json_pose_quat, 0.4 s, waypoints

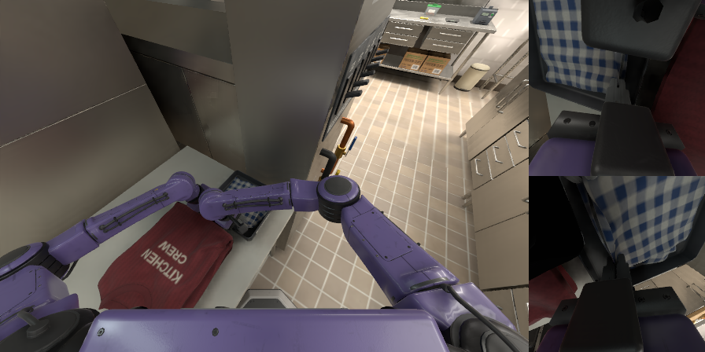R 414 90 35, 17 -28 -94, 80 -52 30, 7. L 472 198 35, 15 -31 -94, -80 52 -30, 2. Base. Head 0 52. Camera 125 1 685, 62 0 -79, 0 -100 0
{"right": {"position": [0.414, 0.090, 0.035], "rotation": [0.167, 0.872, 0.460, 0.010], "gripper": 0.007}, "left": {"position": [0.472, 0.198, 0.035], "rotation": [0.004, 0.456, -0.873, 0.174], "gripper": 0.002}, "base": [0.000, 0.000, 0.000], "head": [0.000, 0.906]}

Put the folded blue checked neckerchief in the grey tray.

{"right": {"position": [0.407, 0.092, 0.031], "rotation": [0.161, 0.873, 0.461, 0.009]}, "left": {"position": [0.468, 0.200, 0.031], "rotation": [0.002, 0.458, -0.873, 0.170], "gripper": 0.003}}
